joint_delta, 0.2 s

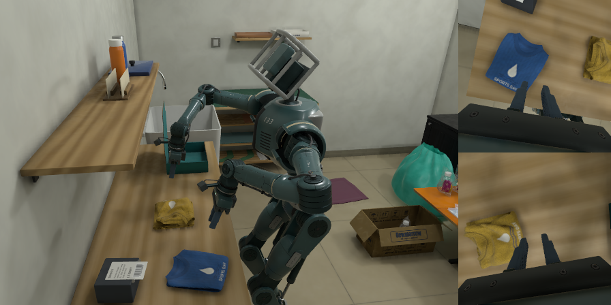R joints 98 34 -109 101 -98 69 69, 500 -132 130, 21 1 -98, 0 -100 -1, 28. L joints 110 81 -118 140 -112 72 -118, 357 288 158, 34 0 -94, -1 -100 0, 28. Torso joints 407. Base. Camera 438 1266 866, -13 -90 -42, -99 14 0

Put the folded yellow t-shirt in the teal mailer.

R505486486499503484514530 L501500501500501501500500 B500500500
